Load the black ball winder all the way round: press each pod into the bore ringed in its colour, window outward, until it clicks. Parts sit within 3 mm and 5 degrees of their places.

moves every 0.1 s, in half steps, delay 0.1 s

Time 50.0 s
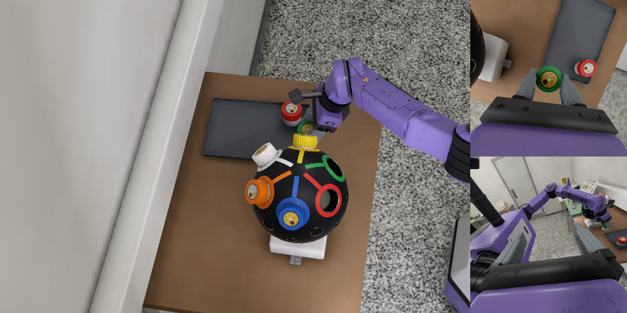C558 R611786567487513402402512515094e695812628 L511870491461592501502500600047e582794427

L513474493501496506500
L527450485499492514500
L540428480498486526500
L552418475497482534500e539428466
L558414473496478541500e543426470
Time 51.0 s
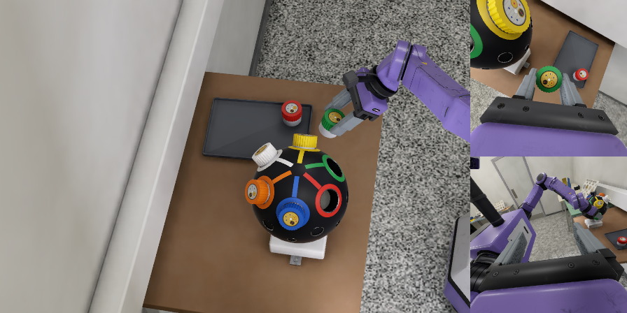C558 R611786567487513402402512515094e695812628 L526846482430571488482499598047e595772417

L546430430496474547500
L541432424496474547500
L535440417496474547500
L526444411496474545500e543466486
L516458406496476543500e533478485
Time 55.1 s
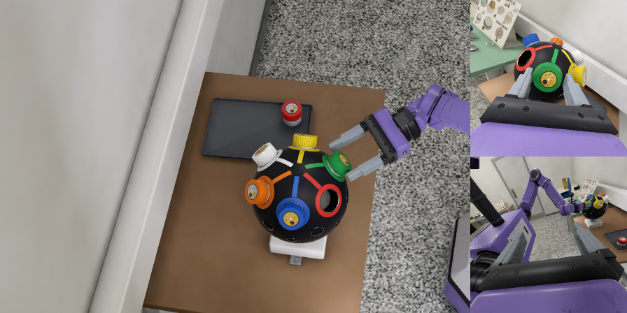C558 R611786566487513402402512515094e695812628 L527834450411525461457487589062e602766413

L545466552501506490500e521476508
L529482578500512482500e506488518
L505506596499518472500e486502525
L484528608501524466500e471516531
L468542611501526462500e459528532
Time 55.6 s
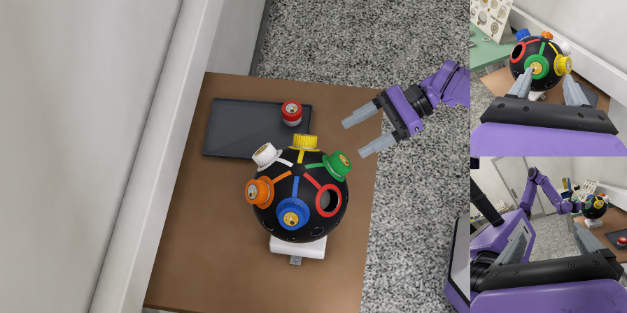C558 R611786567487513402402512515094e695812628 L531832464413537468463492593062e603764417

L460550610500528460500
L454556609500528460500
L449560605502530460500
L447564603502530460500
L445566599502530460500e448562541
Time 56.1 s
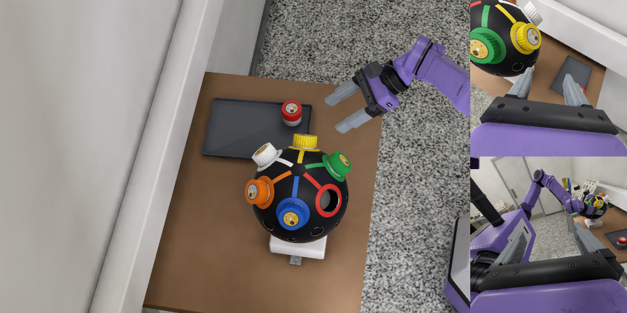C558 R611786567487513402402512515094e695812628 L523842485421559483479500598062e594771425

L445570597502530458500e448570547
L444572593502528458500e450576551
L444574591502528460500e453584559
L444578589502528460500
L446582587502528460500
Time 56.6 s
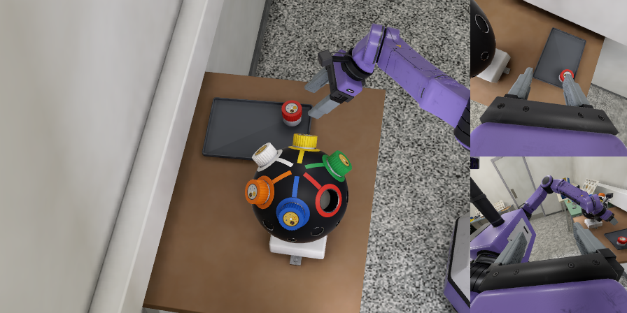C558 R611786567487513402402512515094e695812628 L512856504439580496498503600062e584786437

L449588581503528462500
L453594575503526464500
L463594558503522472500
L475588538502516482500
L488568519
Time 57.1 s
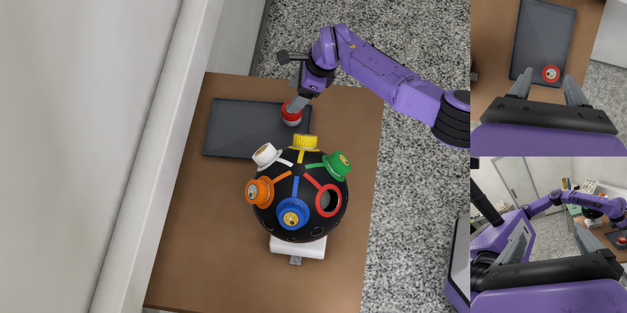C558 R611786567487513402402512515094e695812628 L503873518460591505514501599062e580806454

L495544507
hold
L498510498500500500500
hold
hold
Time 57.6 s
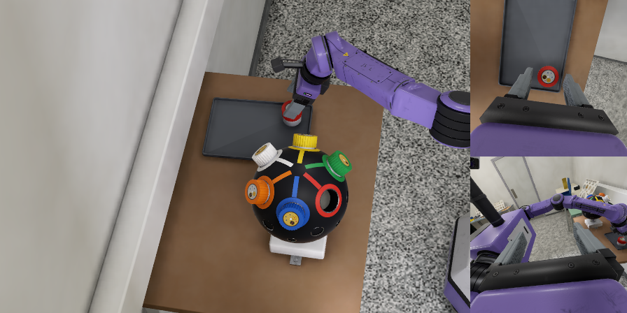C558 R611786567487513402402512515094e695812628 L503879519461592506516500599062e581810456

L500500500
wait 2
L500516500
L500534500
L500550500
L500552500
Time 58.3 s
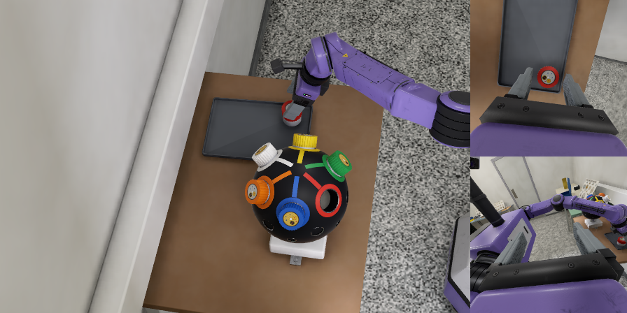C558 R611786567487513402402512515094e695812628 L503882519461592506516500599062e581812457

L500538500
hold
hold
hold
hold
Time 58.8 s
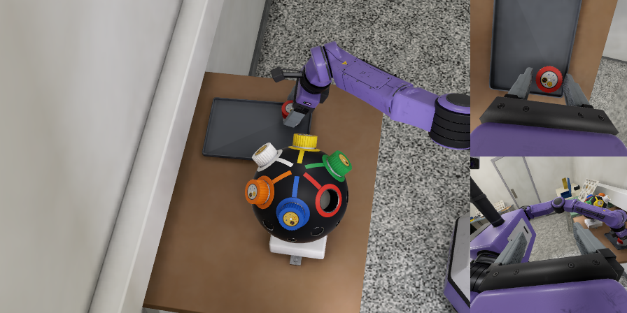C558 R611786567487513402402512515094e695812628 L503888519461592506516500599062e581815458

L500500500500500500460
L500500500500500500460
L500500500500500500460
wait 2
L500498500500500500460
L500498498500500500490
L500498498500500500490
L500482498500500500490e497496490
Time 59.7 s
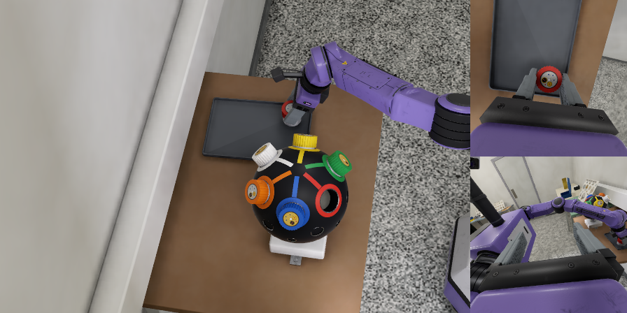C558 R611786567487513402402512515094e695812628 L502888519461592506516500599046e581815458

L502452500
L507416493504496502500
L516386480510490503500
L529372461516482505500
L541370444523474506500e503396381
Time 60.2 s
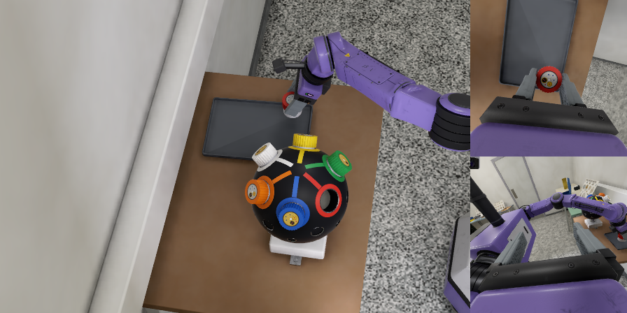C558 R611786567487513402402512515094e695812628 L504873517459591508512496599046e580804450

L552376429529470507500e516400364
L559384418531466509500e529410357
L562390410531466509500e541422356
L563396404531466509500
L563402398531466509500
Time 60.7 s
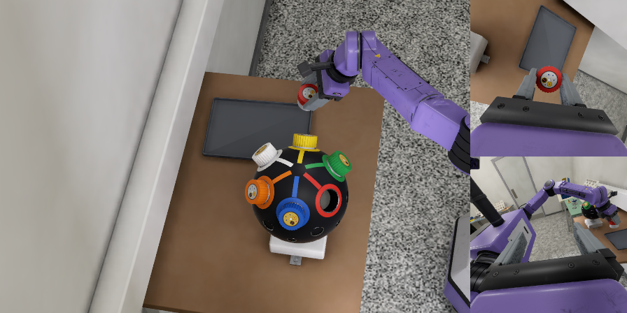C558 R611786567487513402402512515094e695812628 L515850501450585516492477597046e585786422

L561406394531466509500
L560412390531466509500
L558416384531464507500
L555422380531464509500e586524366
L551428375533464509500
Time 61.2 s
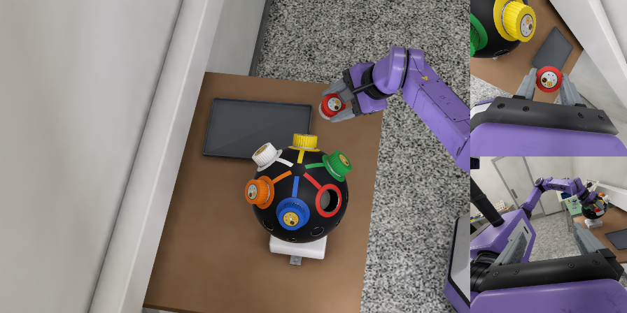C558 R611786567487513402402512515094e695812628 L526832480440577521473456585046e601782396

L548436369531466509500
L544442363531466509500
L537452360531464509500
L529462357531464509500
L519478352531464509500
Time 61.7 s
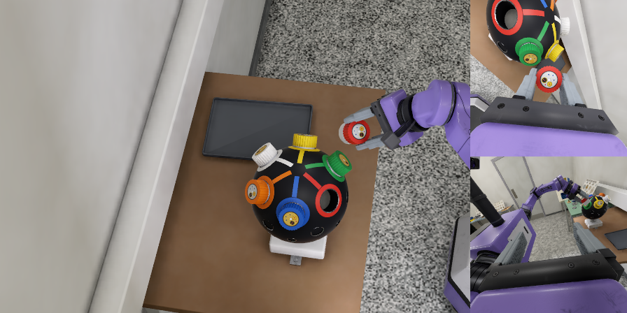C558 R611786567487513402402512515094e695812628 L534821453430568522459437566046e619800373

L506494349531464511500
L489518354531466509500
L468544366527468510500
L454560398521476506500
L450564438512484505500
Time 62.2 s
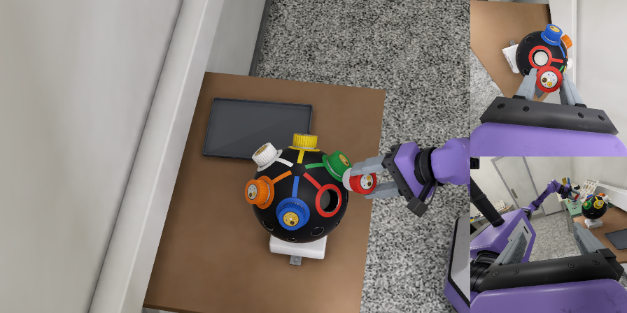C558 R611786566487513402402512515094e695812628 L532824427421559518452423542046e633827367

L457552474
L473534494502496502500
L486518501
hold
hold
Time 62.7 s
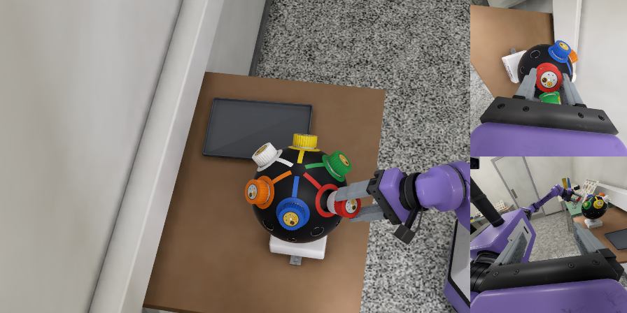C558 R611786567487513402402512515094e695812628 L527831424420558517451421538046e634828367

hold
hold
L495508507500498500500
L487516511
L482522518
L476524520
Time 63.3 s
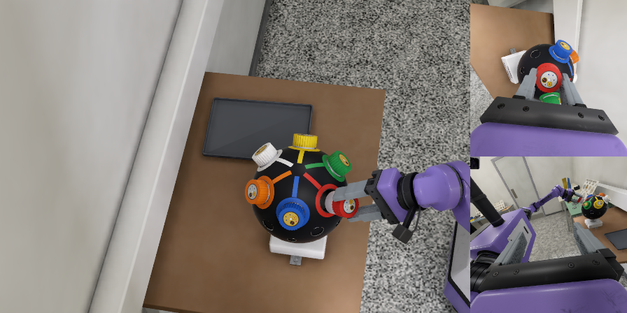C558 R611786567487513402402512515094e695812628 L525833425420558516451421537046e633826367

L474526522
L474526522500500502500
L472528519
L475524514
L479520510
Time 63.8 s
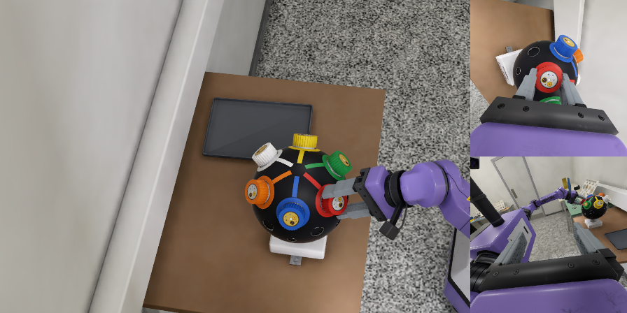C558 R612786566487513402402512515094e695812628 L521837429420557516452421537046e629820368

hold
L486514505
L492508503
L500502498
R492502503 L506496495
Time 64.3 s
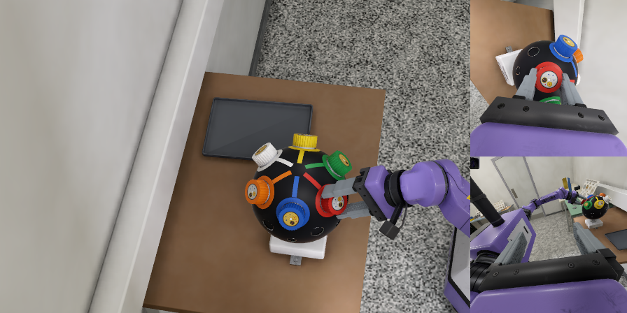C558 R612786566487513402402512515094e695812628 L521837429419557516452421537046e629820368

L508496495
L507496493
L506496495
R502498498 L506496495
hold
L507496493
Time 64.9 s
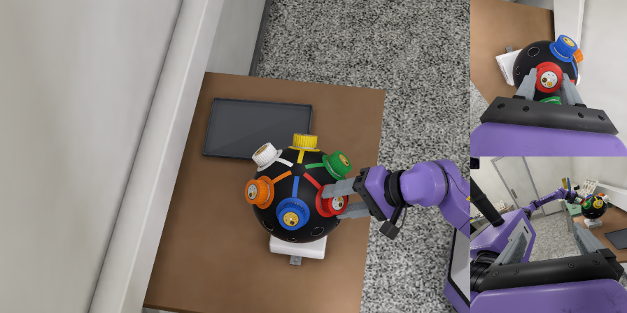C558 R611786567487513402402512515094e695812628 L521837429420557516452421537046e629822368

hold
L507496493
R506498495 L507496493500500500516
hold
L504496498
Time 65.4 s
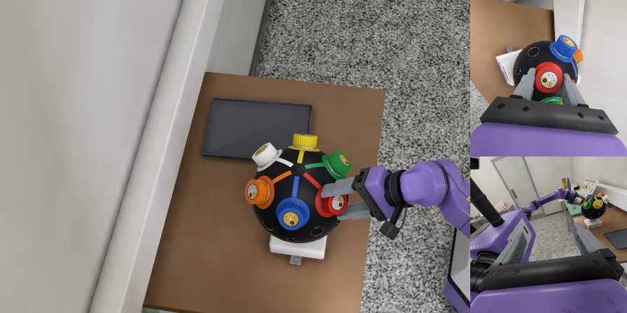C558 R611786567487513402402512515094e695812628 L522836428419557516451421537062e630823368

L498500502
R498502504 L498498502
L513484489498502498500
L531464469496504498525
L539444444489512493500
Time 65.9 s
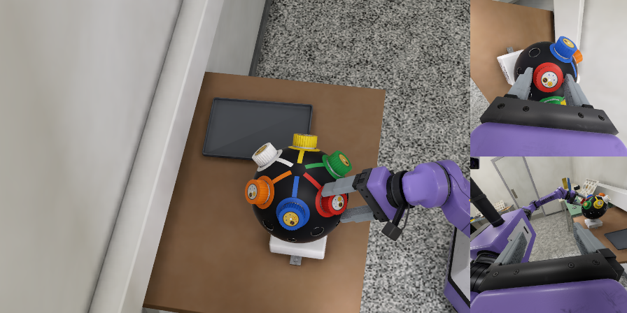C558 R611786567487513402402512515094e695812628 L522835427420558516451421538062e631824367

L537432424481518490530
L528426413474524484500
L518426412472526484500e500478496
L513434421477524486500
L508446435481518490500
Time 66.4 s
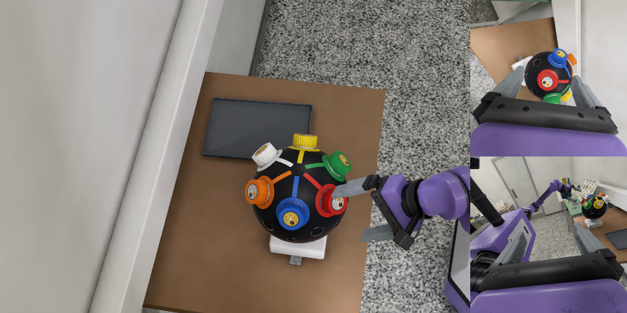C558 R611786567487513402402512515094e695812628 L528822413427565518452431554094e634826367

L506464457487512493500
hold
hold
hold
hold
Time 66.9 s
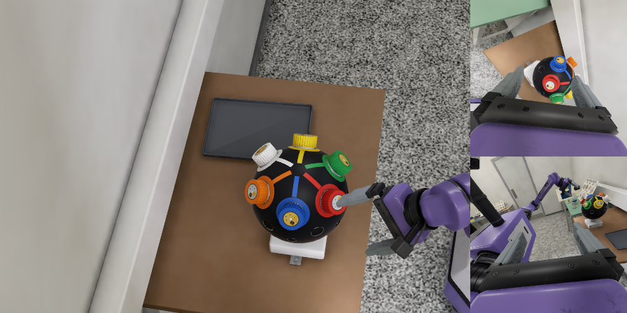C558 R611786567487513402402512515094e695812628 L529817406430570518453437562094e633823367

hold
hold
hold
hold
hold
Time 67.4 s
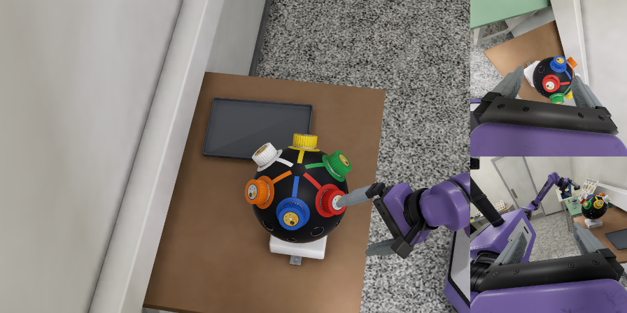C558 R611786567487513402402512515094e695812628 L529817406430570518453437562094e633823367

hold
hold
hold
hold
hold
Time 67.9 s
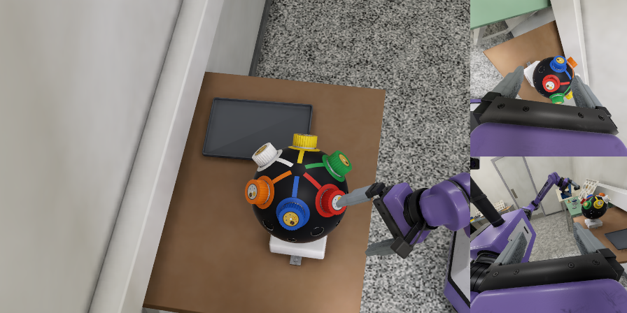C558 R611786567487513402402512515094e695812628 L529817406430570518453437562094e633823367

done
